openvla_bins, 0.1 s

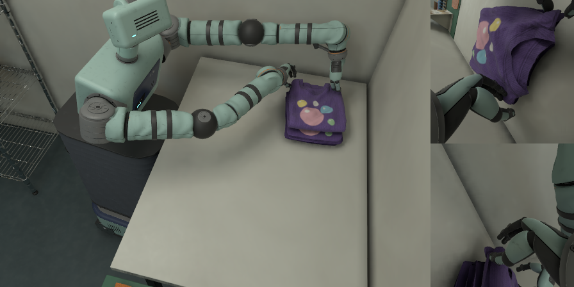R 286 -239 1388, 52 36 77, 27 -93 25, 30, tips 13 18 105, 18 60 105, 3 61 106. L 456 -224 1369, 40 33 86, 14 -95 29, 28, tips 12 -19 105, 18 -60 106, 3 -60 105. Base. Camera 1018, 0 -62 -79

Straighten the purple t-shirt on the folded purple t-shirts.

129 127 129 130 128 128 99 128 128 128 128 129 128 128 128 128 128 127 129 130 129 127 93 128 128 128 128 128 128 128 128 128 128 128 128
